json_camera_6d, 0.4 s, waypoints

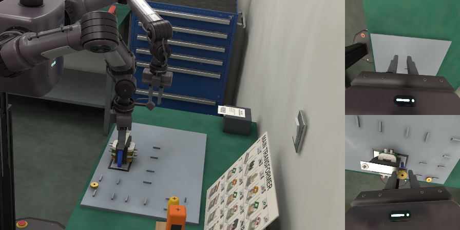R -174 89 1659, -12 88 46, 16 47 -87, 32. L -69 -58 1904, -12 88 46, 99 15 -4, 24. Base. Camera 975, 12 -88 -46
{"right": {"position": [-0.174, 0.089, 1.659], "rotation": [0.981, 0.028, 0.194, 0.158, 0.470, -0.868], "gripper": 0.032}, "left": {"position": [-0.069, -0.058, 1.904], "rotation": [0.105, -0.448, 0.888, 0.987, 0.154, -0.040], "gripper": 0.024}, "base": [0.000, 0.000, 0.000]}

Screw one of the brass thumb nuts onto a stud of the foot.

{"right": {"position": [-0.173, 0.089, 1.659], "rotation": [0.546, -0.332, 0.769, 0.830, 0.342, -0.441], "gripper": 0.032}, "left": {"position": [-0.069, -0.058, 1.904], "rotation": [0.106, -0.449, 0.887, 0.987, 0.154, -0.040], "gripper": 0.024}, "base": [0.000, 0.000, 0.000]}
